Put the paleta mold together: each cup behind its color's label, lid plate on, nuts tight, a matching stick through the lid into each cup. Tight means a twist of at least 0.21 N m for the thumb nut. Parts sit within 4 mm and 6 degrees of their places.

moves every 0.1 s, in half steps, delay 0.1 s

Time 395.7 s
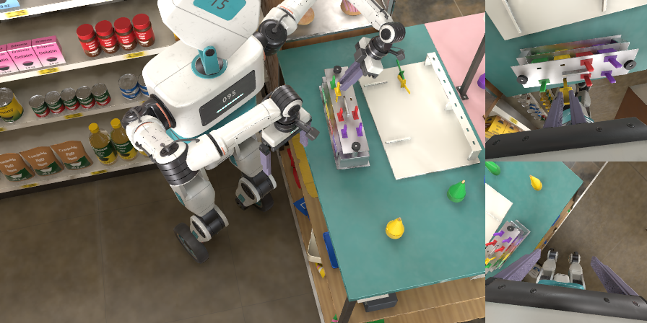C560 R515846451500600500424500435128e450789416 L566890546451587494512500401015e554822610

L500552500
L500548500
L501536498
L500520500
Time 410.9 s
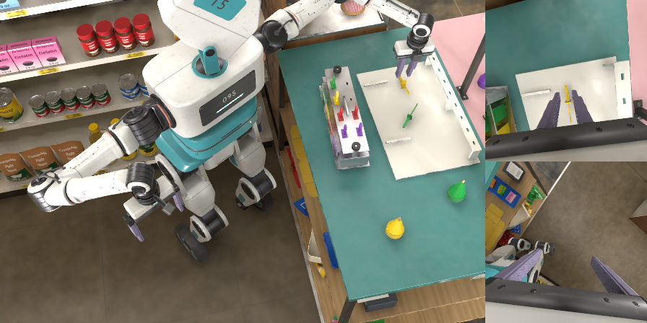C560 R426866412500600500424500435128e357828419 L628924583494600504598506516030e565829600

L500530500
L500524500
L499520502
L499512502
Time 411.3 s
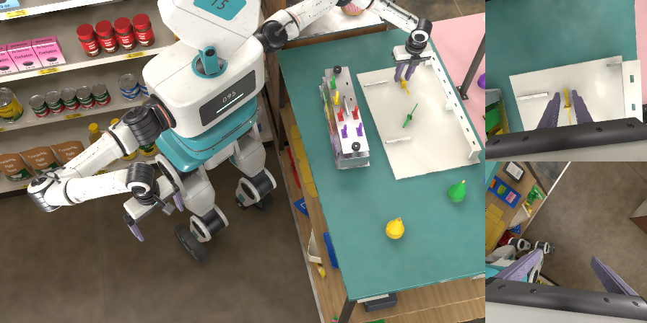C560 R426866412500600500424500435128e357828419 L628930583494600504599506516030e566831599

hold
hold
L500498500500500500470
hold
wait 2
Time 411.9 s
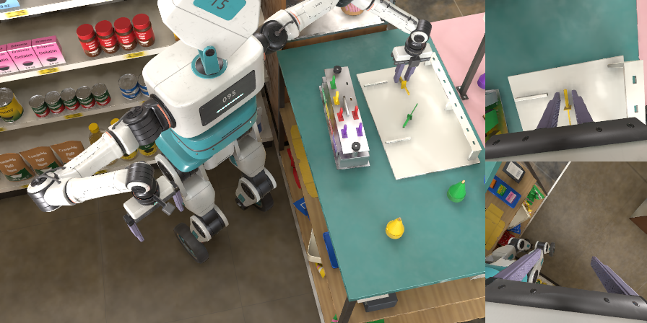C560 R426866412500600500424500435128e357828419 L628931584494600504599506516028e566831598

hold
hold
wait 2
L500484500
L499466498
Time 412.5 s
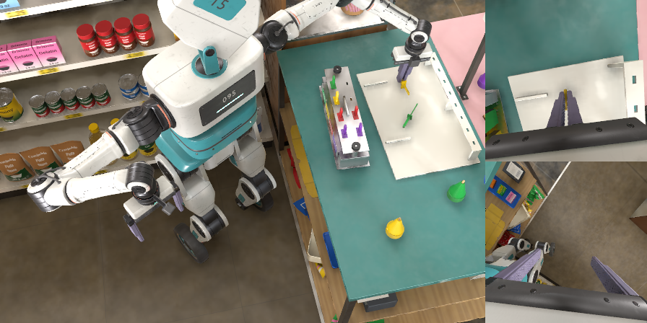C560 R426866412500600500424500435128e357828419 L628930584494600504599505516007e566831598

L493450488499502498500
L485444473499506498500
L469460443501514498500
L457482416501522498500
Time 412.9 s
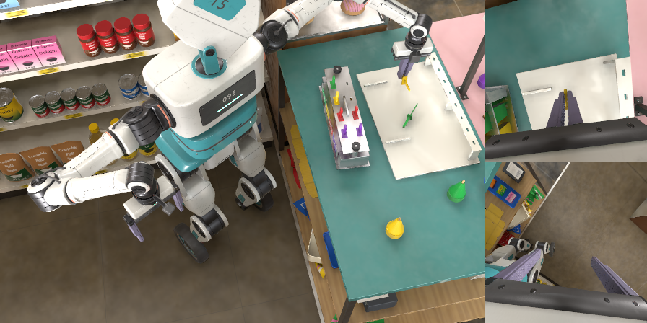C560 R426866412500600500424500435128e357828418 L626921581496600503599504514008e563827602

L452500406499526498500
L451510408499526498500
L456522418499516498500
L466530433499506498500
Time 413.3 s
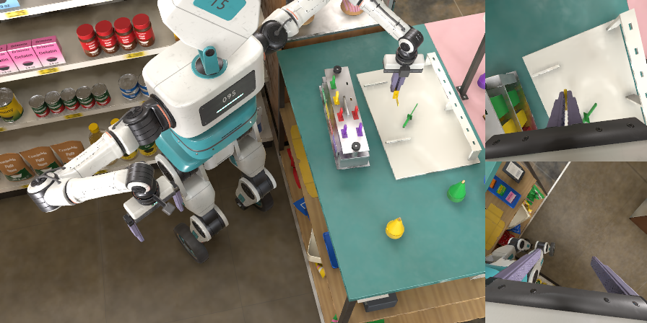C560 R426866412500600500424500435128e357828418 L616919561499600504600501496007e562826603

L480534463
L492532485
L499520498500500500500
hold
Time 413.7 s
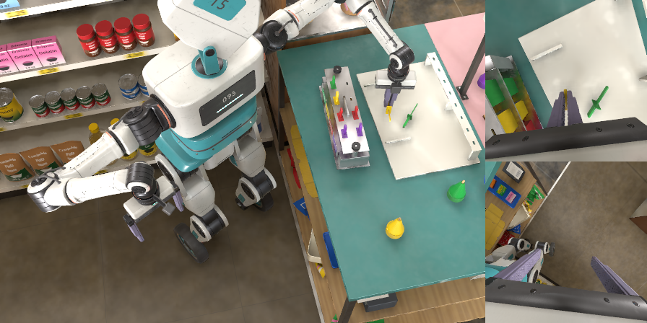C560 R426866412500600500424500435128e357828418 L611926551500600504600500493007e565829600

hold
hold
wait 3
L498504499501500498500
L498510499503500497500
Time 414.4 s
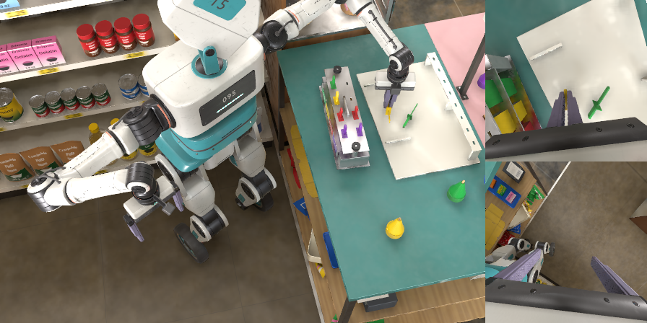C560 R426866412500600500424500435128e357828419 L611927551501600504600500493007e565829600

L499514502
L500516500
L500510500
hold
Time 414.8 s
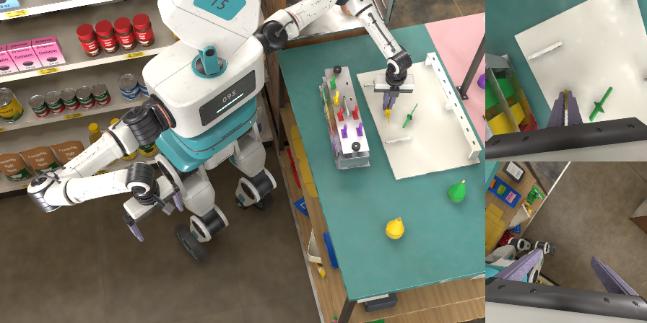C560 R426866412500600500424500435128e357828419 L611930551502600506600499493007e566830599

hold
hold
hold
L500500500500500500515
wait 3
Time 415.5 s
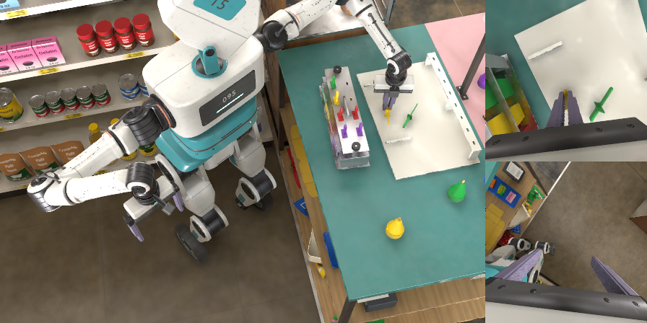C560 R426866412500600500424500435128e357828419 L611930551502600506600499493019e566830599

hold
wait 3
L501486498
L501470498498500499508
L501464498487500502500
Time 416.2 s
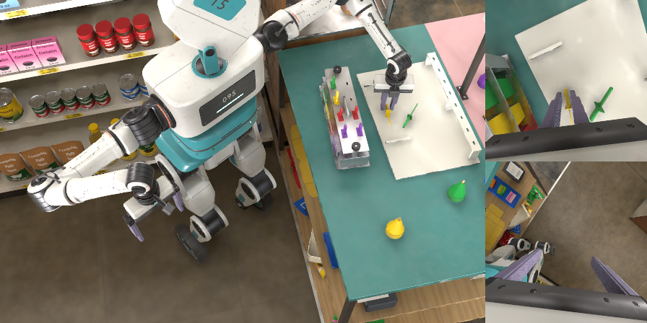C560 R426866412500600500424500435128e357828419 L611929551502600506600499493022e566830599

L498466499472502504500
L498472499453502504500e455468543
L498478499439500507500
L501480502433500507500
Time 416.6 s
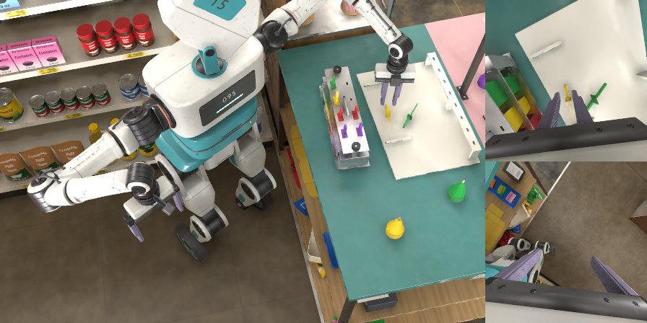C560 R426866412500600500424500435128e357828418 L611922551499599485600499492030e559824606

L503480505434500505500
L503480509443500503500
L505482512455500503500e493526508
L503498505474500503500e499524502
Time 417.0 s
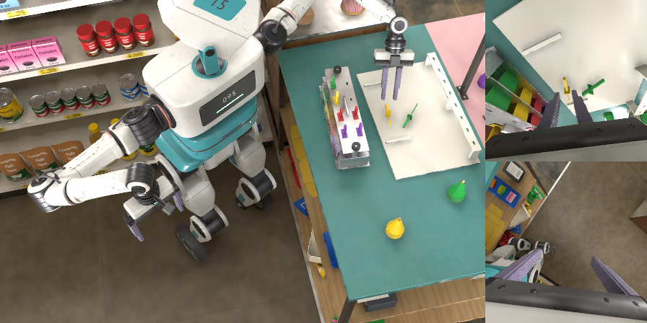C560 R426866412500600500424500435128e357829418 L611918553496581441600500493030e553824611

L501516498
L499516498
hold
hold
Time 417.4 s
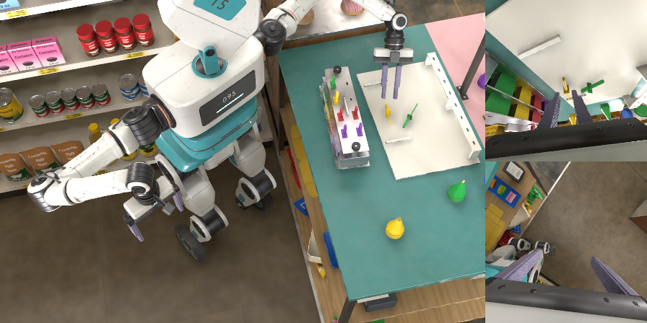C560 R426866412500600500424500435128e357828419 L612919554495573432600500493030e554828611

hold
hold
L499508496500494500500
L497516491501490498500e488508511
L497524489e494514506
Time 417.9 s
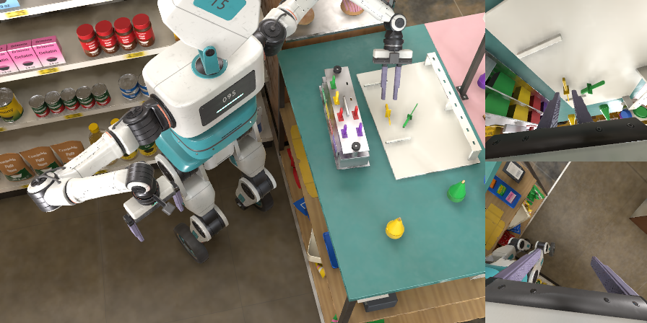C560 R426866412500600500424500435128e357828419 L611920553497574432600500496030e553827611

L500530487500498500500e507512496
L502532488
L501530490
L499524491
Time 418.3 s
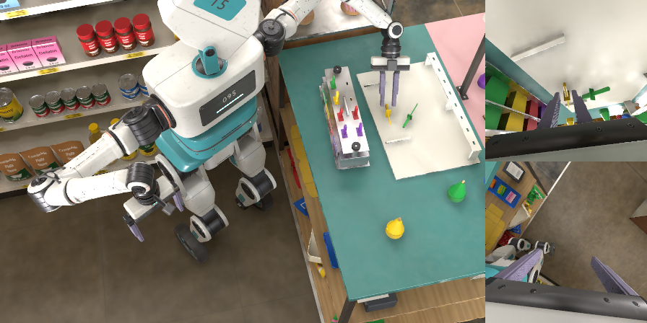C560 R426866412500600500424500435128e357828419 L611927550498574432600500497030e554830610

L498520493
hold
hold
L500500500
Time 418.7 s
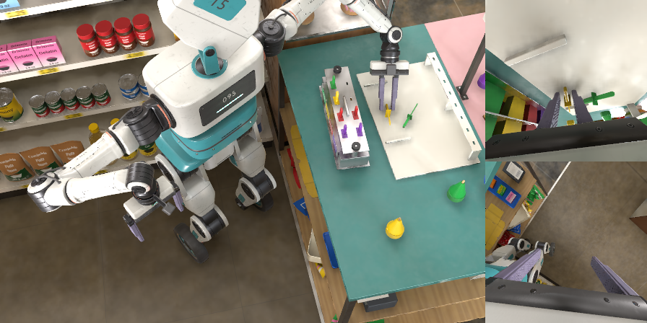C560 R426866412500600500424500435128e357828419 L611930549498574432600500497030e557831608

L500500500502500501470
hold
L500500500500500500500
hold
hold
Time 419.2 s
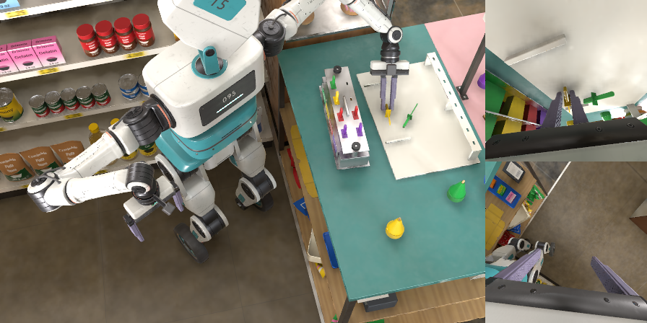C560 R426866412500600500424500435128e357828418 L611930549498574433600500498009e557831608

hold
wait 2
L500484500
L500464500
L496444499508500502500
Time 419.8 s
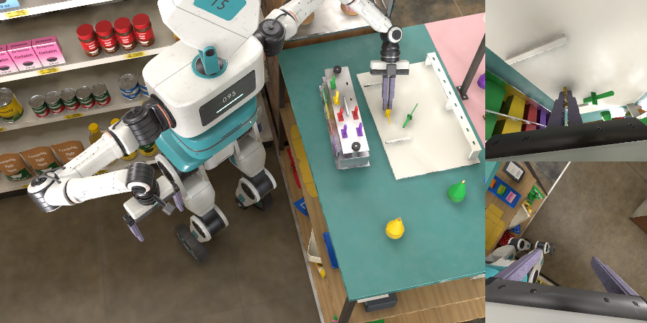C560 R426866412500600500424500435128e357828418 L611929549498574433600500497007e556831609

L492432500517502505500
L486436504539502508500
L481448507557500511500
L477456508568500510500
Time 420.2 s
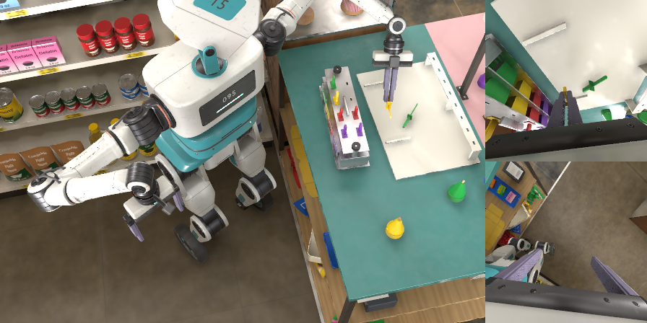C560 R426866412500600500424500435128e357828418 L609915549495584446600504497007e551825613

L474458509572498510500
L470458508575496508500
L467458507575496506500
L463458505576498504500
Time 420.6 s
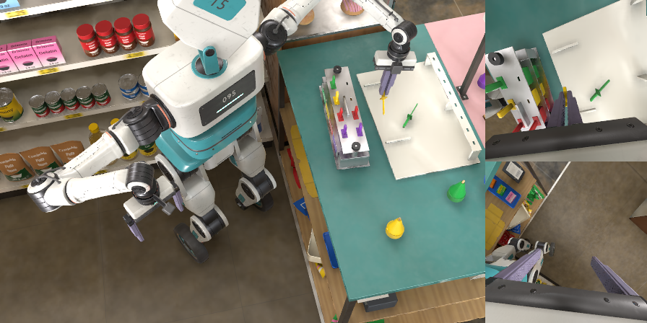C560 R426866412500600500424500435128e357828418 L603905551489599496599511503007e559823606

L461460503572498503500
Re502500501 L471472498549498503500e548532431
L484486497525500501500e526500462
Re498498501 L492490500514500502500e513482477
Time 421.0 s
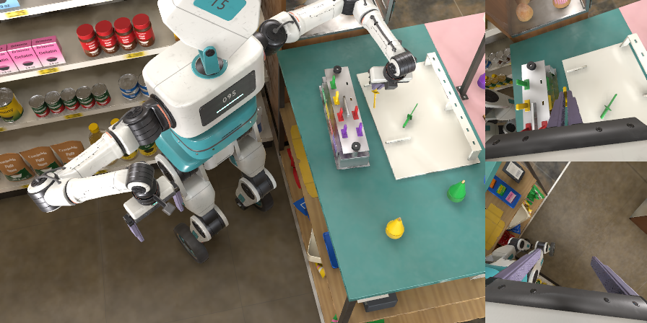C560 R426866412500600500424500435128e357828418 L596897552488589543599509509007e572833590

Re499502502 L492496500512500502500e512478481
R500500500e500504500 L494494498510500501500e510478482
Re500504500 L494494500510500501500e507478483
L493494502510500501500
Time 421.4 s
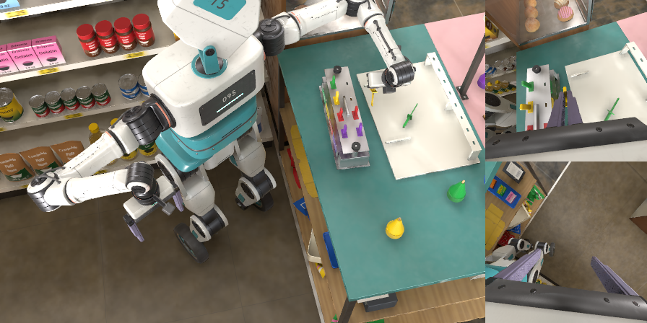C560 R426866412500600500424500435128e357828419 L595896552487585552599508510007e574829586

Re501500498 L493494502511500499500e507484483
L494494500511500499500
L494492498510500501500e509484478
L494494500510500501500e506478479
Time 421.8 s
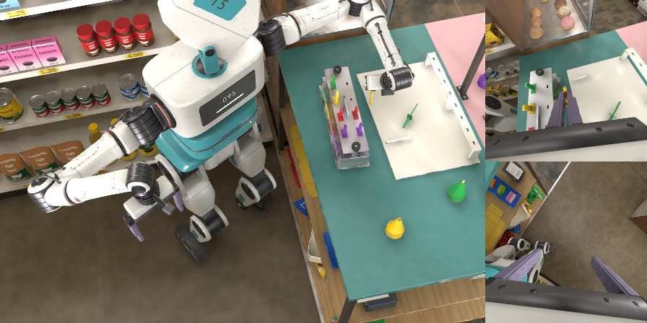C560 R426866412500600500424500435128e357829418 L593894552488580558599507511007e576825582

L494494498509500499500
L494492498511500499500
L492492500515500500500e509478471
L474480496534500500500e517450424
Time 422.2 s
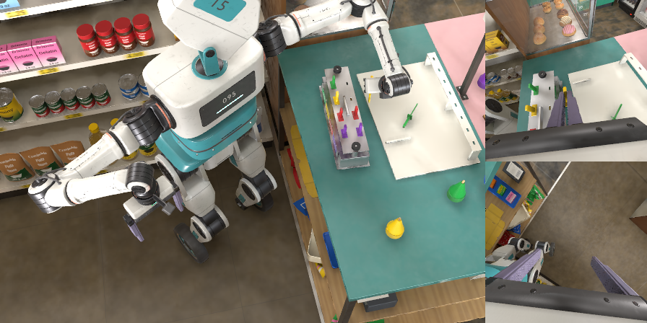C560 R426866412500600500424500435128e357829418 L592893552488575564599506511007e578822577

L455460488553502497500e518428367
L441458480545502495500e507442381
L437470474522500496500e499470429
L453496483506500500500e499492462
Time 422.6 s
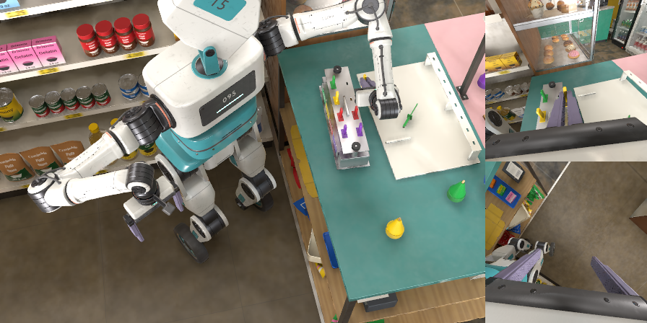C560 R426866412500600500424500435128e357829418 L583886549491553585599500511007e581810555

L476520490501500502500
L491520495
hold
hold
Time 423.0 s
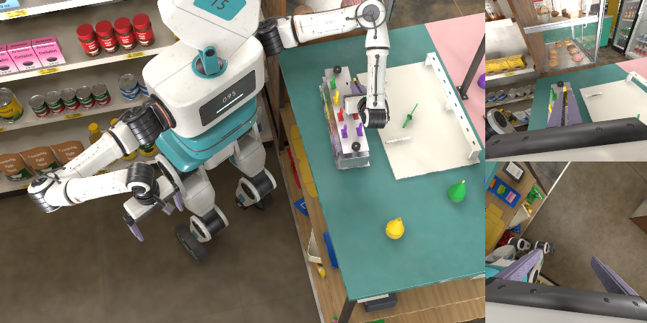C560 R426866412500600500424500435128e357829418 L576887547491549587599500511007e581810549

hold
hold
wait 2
L501506502
L501514504
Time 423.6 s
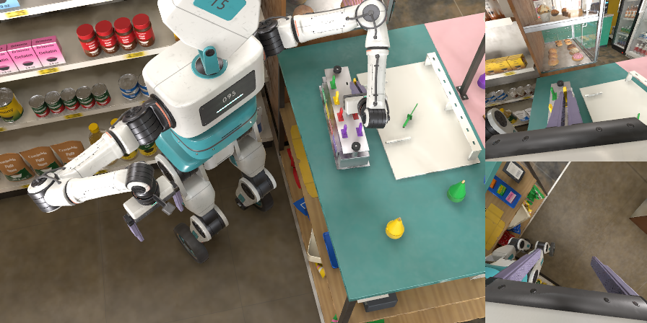C560 R426866412500600500424500435128e357829418 L576887547491550586599500511007e581810549

L499524504
L499534502
L501546498
L501552498
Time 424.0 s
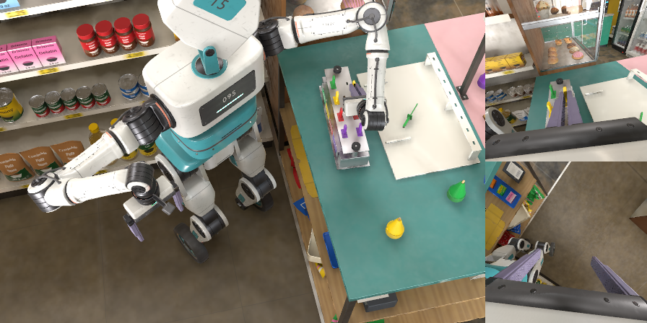C560 R426866412500600500424500435128e357829418 L576892547491550586599500511007e581813548

L500546500
L500536500498502499500e505532497
L500520500e504522507
hold
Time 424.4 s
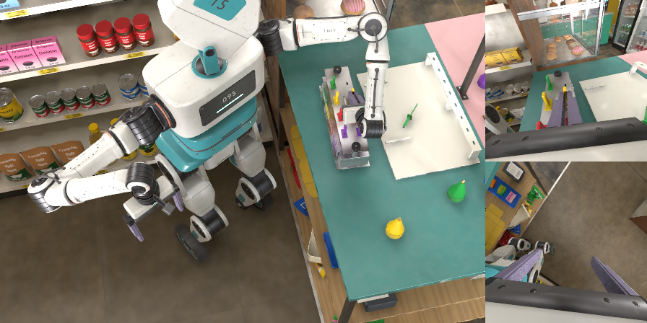C560 R426866412500600500424500435128e357829418 L576902547491549586599500510007e582819545

hold
hold
hold
L500500500500500500500
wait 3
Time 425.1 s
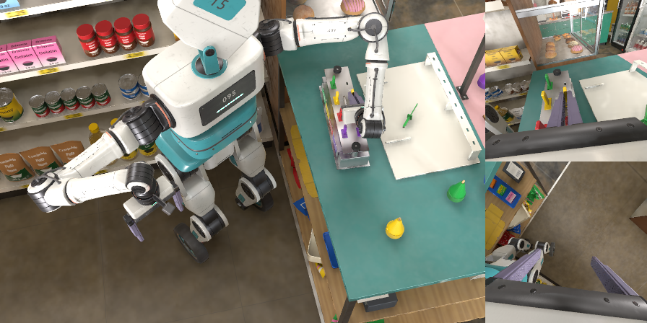C560 R426866412500600500424500435128e357829418 L576903547491550586600500510007e583820546

hold
hold
hold
hold
L500500500500500500510
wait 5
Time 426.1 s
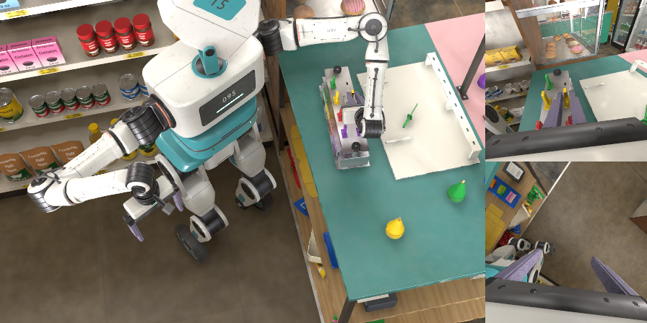C560 R426866412500600500424500435128e357829418 L576903547492550586600500510017e583820546

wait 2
L500488492
L501472482
L502452473500502500500
L498438466500506500500
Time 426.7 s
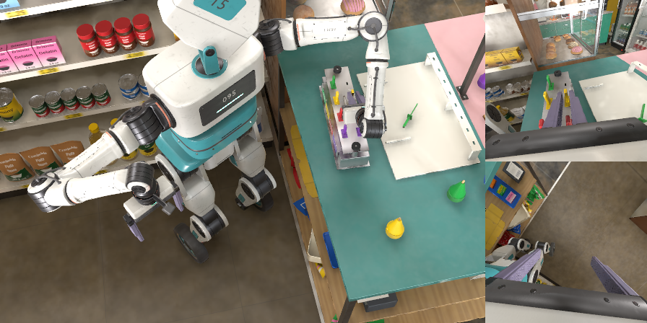C560 R426866412500600500424500435128e357829418 L576898544492550586600500510017e582818546

L478438456498520499500
L458450447498536499500
L439474446500546500500e482472423
L431494445500550500500e474482402
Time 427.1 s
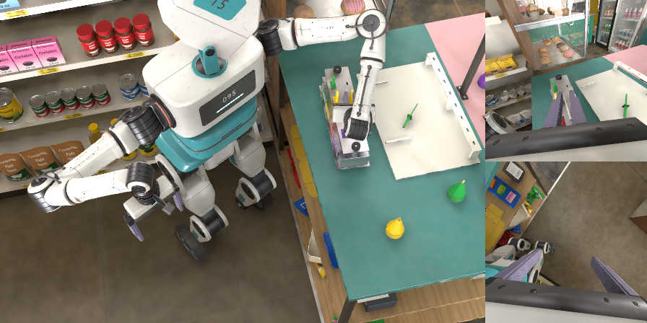C560 R426866412500600500424500435128e357829418 L570887534509552585599499489017e581812540

L427508446502550501500
L426516448504546501500e451500378
L431524454502530501500e442498388
L438528462502512501500e452510416
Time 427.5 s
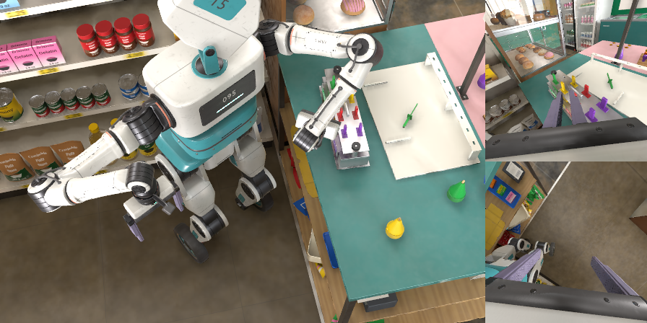C560 R426866412500600500424500435128e357828418 L554888522540550577589499454017e572809515

L459528477
L479526487499500502500
L491518495
hold
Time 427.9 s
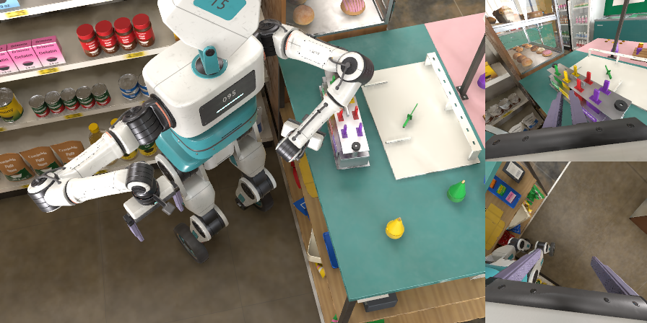C560 R426866412500600500424500435128e357829418 L546894518542550576587500451017e565813502

hold
hold
B500500497
B500500489
B500500478
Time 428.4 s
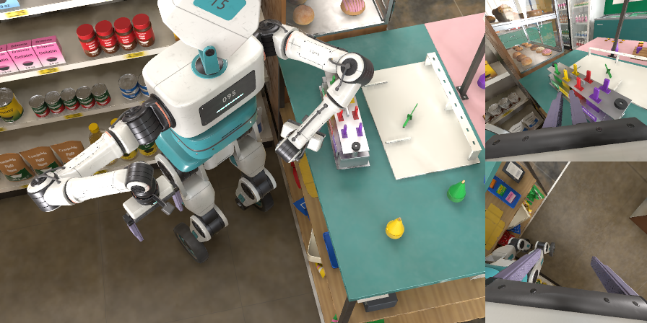C560 R425866412500600500424500435128e357829419 L546894517543550575587500451017e565813502

B500500466
R498500499 L501500498 B500500455
B500500445
R498500502 B500500438
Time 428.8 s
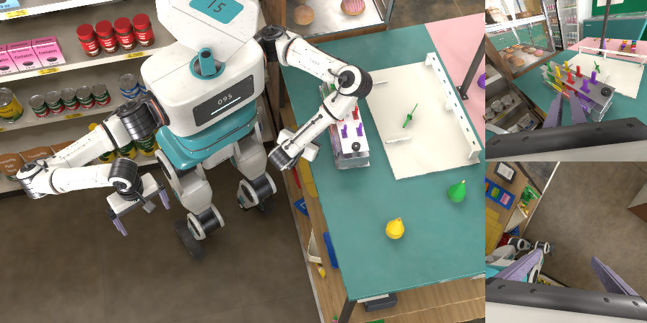C560 R413866416500600500417500445128e347829429 L545894506551550570581500441017e562813491

L498498500 B500500432
B500500428
B500500425
B500500425
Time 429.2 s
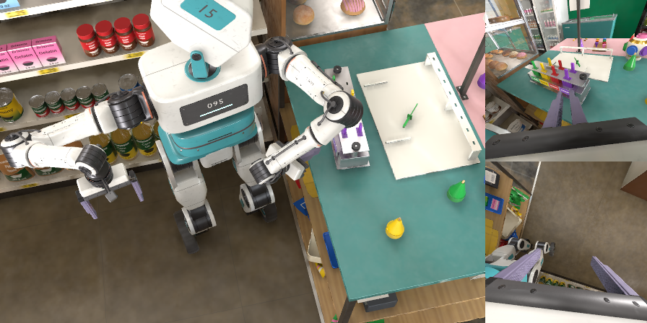C560 R391866427500600500407500464128e331829453 L540894486565550557566500425017e554813468

B500500426
B500500430
B500500435
B500500442
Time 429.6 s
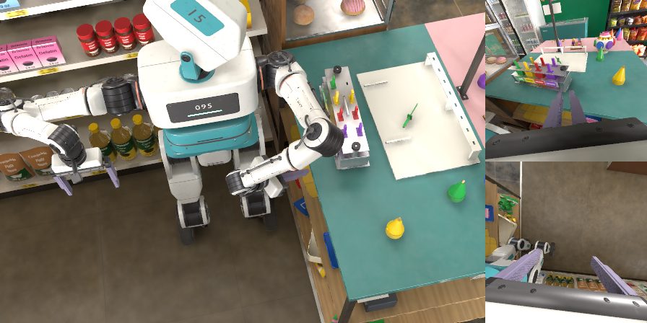C560 R372866443500600500401500486128e318829482 L530894467576550542548500412017e539813446

B500500450
B500500460
B500500471
R501500497 B500500482
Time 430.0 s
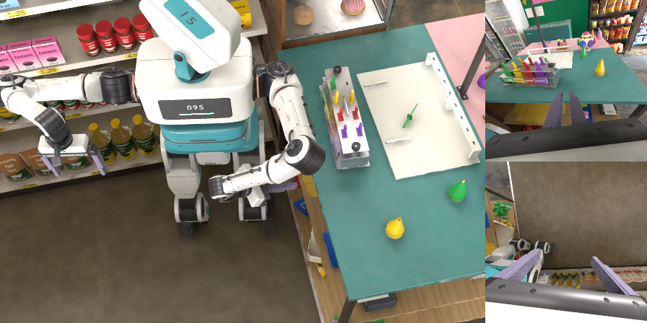C560 R362866455500600500400500500128e314829504 L522894457581550530535500406017e527813434

L503502501 B501500493
B506500498
R502500499 B516500497
B528500493
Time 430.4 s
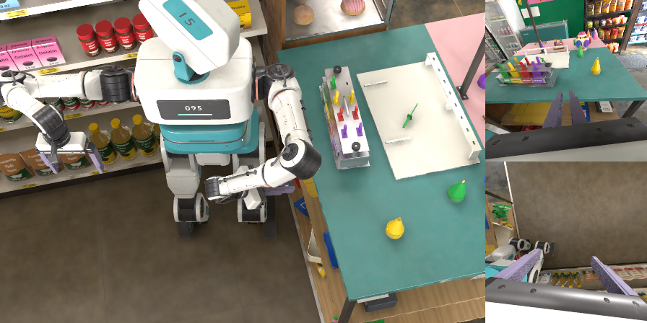C560 R360866456500600500400500503128e314829507 L521894454582550528532500405017e524813430

B538500490
B547499487
B554499486
B559499484
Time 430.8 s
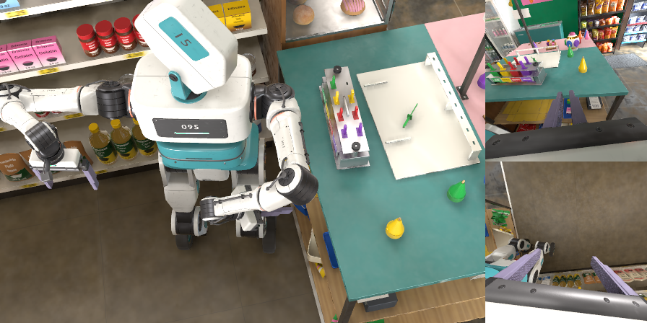C560 R358866441500600500400500506128e313829495 L518894433583550525529500404017e521813412

B563499483
B565499483
B565499483
B562499483
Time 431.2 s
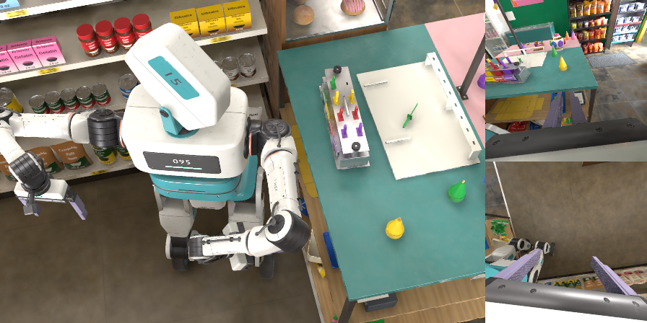C560 R352866417500600500401500511128e310829474 L512894401584550521524500403017e514813381

B558499484
B553499486
B546500488
B537500490
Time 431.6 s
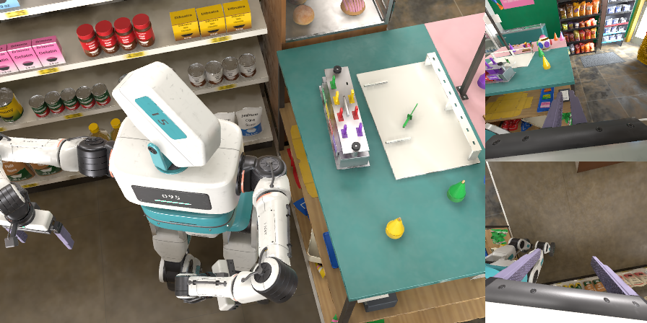C560 R346866396500600500401500516128e307829455 L505894373585550517520500402017e506813352

B528500493
B517500496
hold
B497500505
